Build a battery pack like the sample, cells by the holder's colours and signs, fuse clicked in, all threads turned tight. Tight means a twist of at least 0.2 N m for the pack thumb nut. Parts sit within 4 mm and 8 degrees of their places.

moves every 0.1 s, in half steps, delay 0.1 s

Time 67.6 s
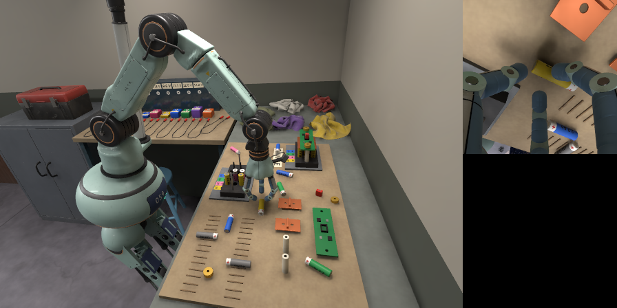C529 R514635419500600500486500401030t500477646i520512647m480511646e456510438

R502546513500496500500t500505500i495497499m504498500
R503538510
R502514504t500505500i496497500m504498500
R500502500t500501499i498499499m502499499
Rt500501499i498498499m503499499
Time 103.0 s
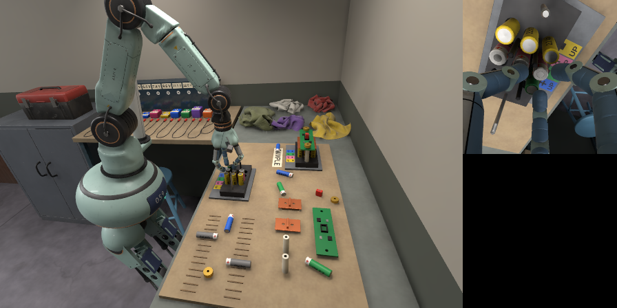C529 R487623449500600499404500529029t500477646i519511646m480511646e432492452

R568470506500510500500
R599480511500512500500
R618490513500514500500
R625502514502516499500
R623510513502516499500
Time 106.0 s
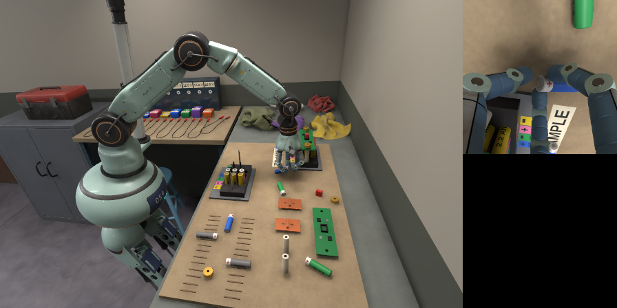C529 R543635456504600497417505555019t500483645i516508646m484509646e469522456

R462486523474500461500
R463492525479500466500
R464498527488500481500
R466502526
R478504513
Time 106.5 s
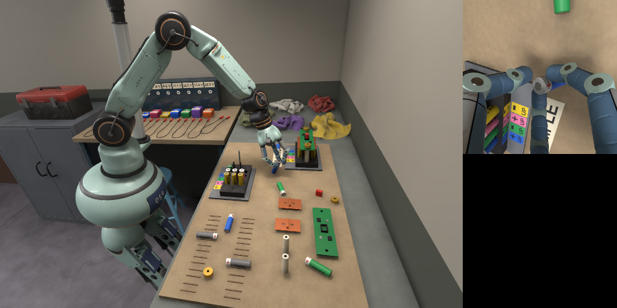C529 R535631461532592479423539551018t500483645i516507646m484508646e457509463

R493502504500500500500
hold
hold
hold
hold
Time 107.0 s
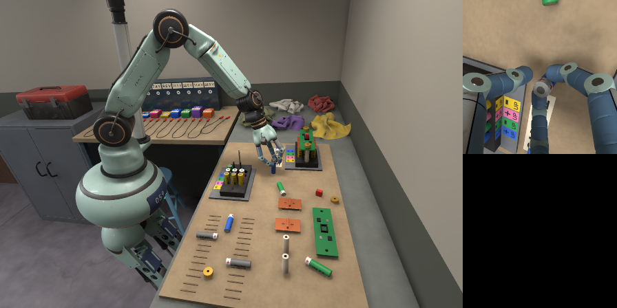C529 R532631463533592479423539551019t500483645i516507646m484508646e455508464

R500500500i499501499m502500499
R500498500501500502500t500497501i501502500m499502500
R501494497508500516500t500494501i504504500m496503500
R501490497519500529500t500496501i502502501m498502501
R498492501525500537500i502502501m498501501
R499494503528500542500t500501500i500500501m500500501
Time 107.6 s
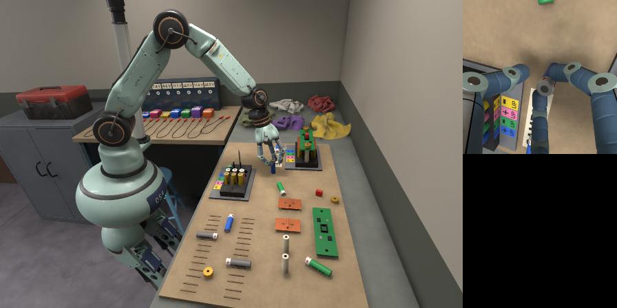C529 R531630463522596485420527553026t500478646i518510646m482510646e456508462

R500496504523500533500t500505500i495498500m505497500
R500498504512498514500
Rt500505500i495497499m506497499
R498500501500500500500t500501500i498499499m502499499
Rt500503498i495497497m505497497
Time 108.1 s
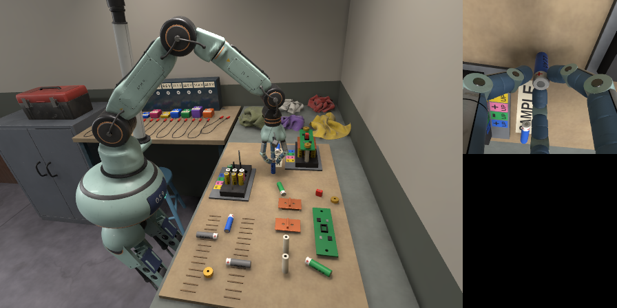C529 R530630464500600500416500554018t500483646i515509647m486508647e462513458

Rt500506497i490495495m509495495
Rt500508496i488493493m512493493
Ri488494494m512494494
hold
hold
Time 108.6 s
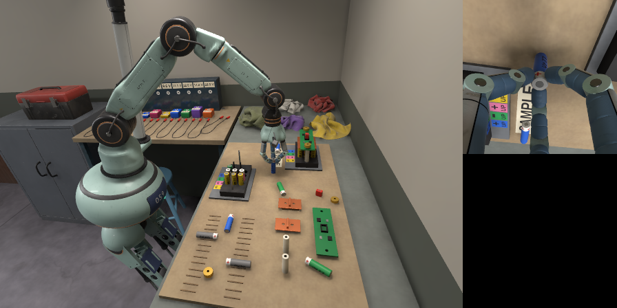C529 R530630464500600500416500555013t500485645i513507645m487506645e462513458

R497492499500504500500
R495480498500508500500
R473462495500526500500
R445444494501554502500
R420432491501576502500
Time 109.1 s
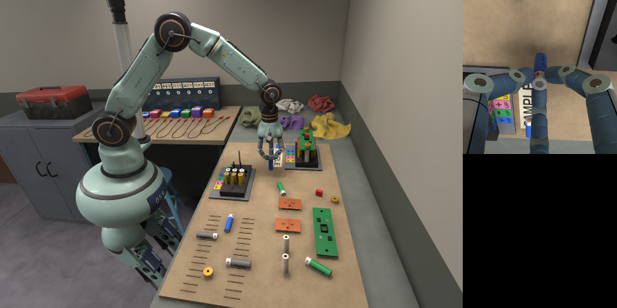C529 R526624464500600500426500567013t500485645i513507646m487506646e458510458

R400430487500590500500
R390442485500594500500
R390460485501588502500
R415490491502570504500
R453522495501546502500
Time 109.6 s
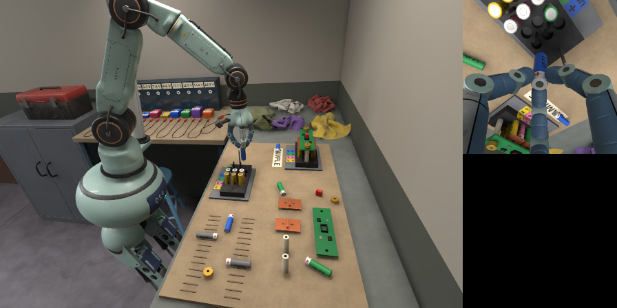C529 R499609460501600500497500600013t500485645i513507646m487506646e433492456

R483534497501524502500
R497526499
R500512500
hold
hold
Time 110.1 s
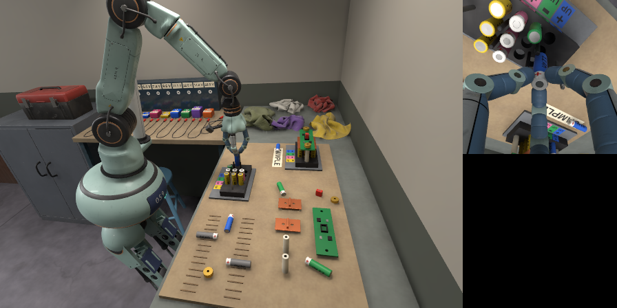C529 R495615460500600500513500599013t500485645i513507646m487506646e432492455

hold
R502516504496504500500
R502530504493510499500
R504532503496512500500
R503526501498512501500
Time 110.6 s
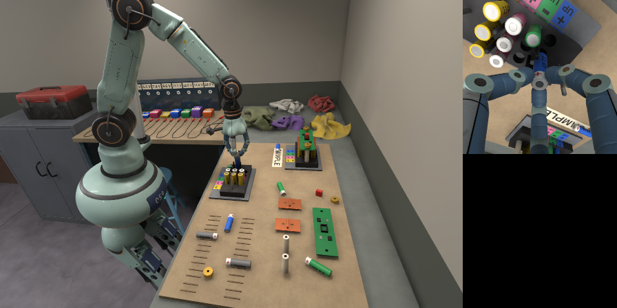C529 R496619460500600497517503598013t500485645i513507646m487506646e434493456

R500520500500512500500
R499514498500510500500
R499514498500506500500
R500512500
R500508500
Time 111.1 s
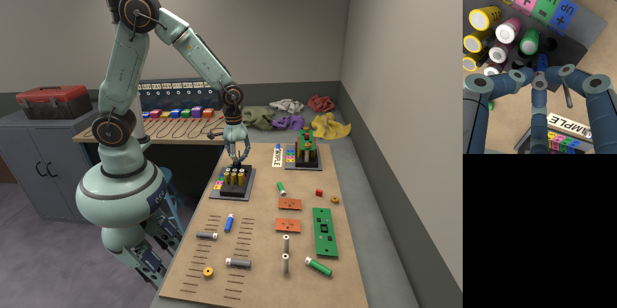C529 R496624460500600497525503597013t500485645i513507646m487506646e439495456

hold
hold
Rm512496494
hold
R500508500t500508497i487494494m513495494
R500516500m513495493
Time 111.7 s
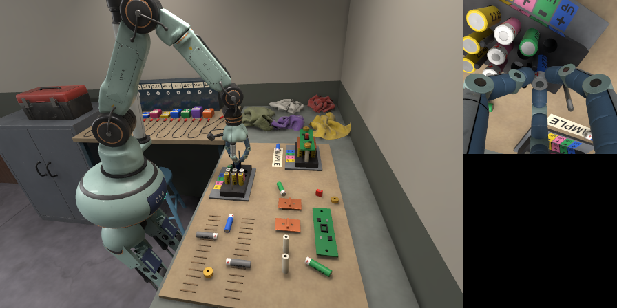C529 R496625460500600497525503597013t500485645i513507646m488507646e439496456

R500516500i487494493
R500510500t500505497i490495495m510496495
R500504500t500502499i497498498m503498498
Rt500499500i501500500m499500500
Rt500497500i503502500m497502500
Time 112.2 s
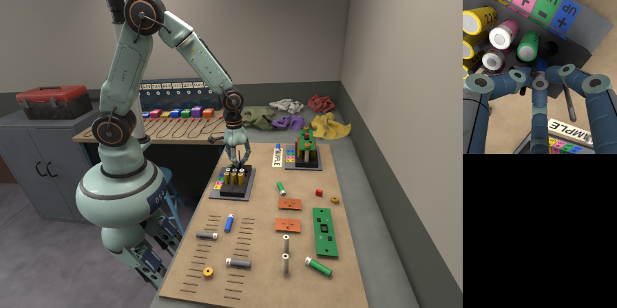C529 R496628460500600497525503597014t500485646i514507646m487507646e441497457

Rt500496500i503502500m497502500
hold
Rt500498500i502502500m497502500
Rt500498500i502502500
R500498500t500498501m498502501
R500488500t500498501m498501501
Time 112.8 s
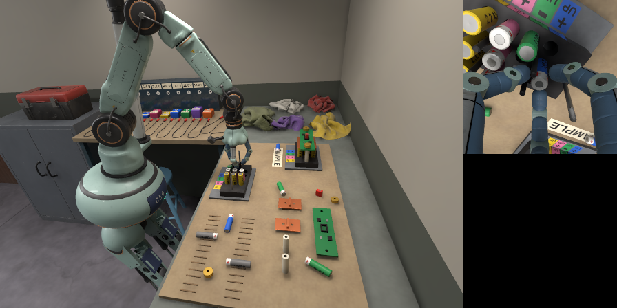C529 R496628460500600497525503597024t500480646i518510646m483510646e441497457

R501474497t500498501i502501501m498502501
R508458485497496499500m498501500
R516450465496488500500
R532460430492480502500t500499500
R548478398490472503500
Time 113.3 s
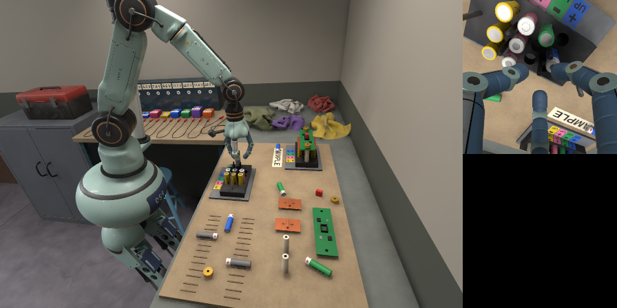C529 R498618455500600495519505598029t500478647i520511647m480511646e437494455

R557492385487470502500
R557498380487468500500
R555504381487468500500
R556508378487468500500
R557512380487468497500
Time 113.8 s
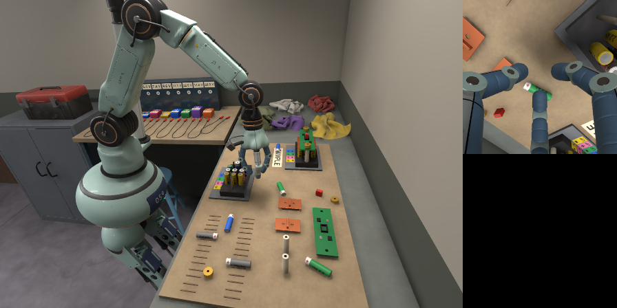C529 R513617423502599485490515598029t500477647i520511647m480511646e444499447

R557514380487468495500
R555516381487468495500
R555518381487468495500
R557520380486468494500
R558522378487468493500
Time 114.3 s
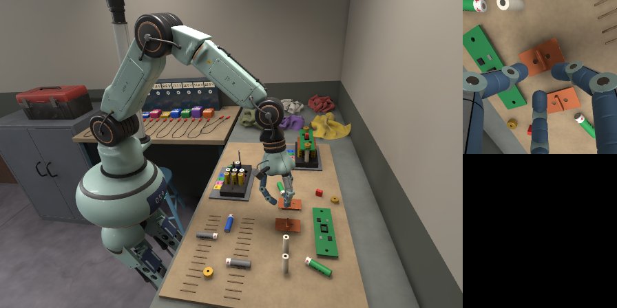C529 R528621390510597476462525589029t500477647i520511647m480511646e454510434

R556524378487468493500
R553526382487468493500
R551530387489468492500
R548534398491472491500
R534536429492480493500
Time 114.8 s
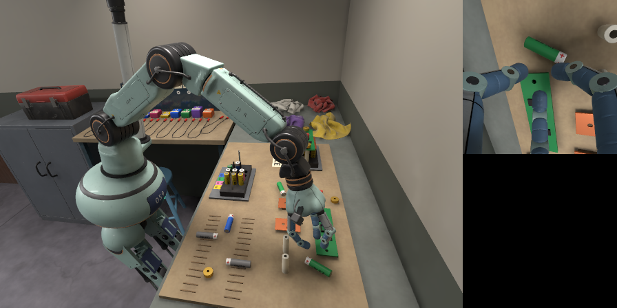C529 R543628358522594473440535572029t500477647i520511647m480511646e463526418

R520536459496488496500
R510526484498494496500
R503518496
hold
hold
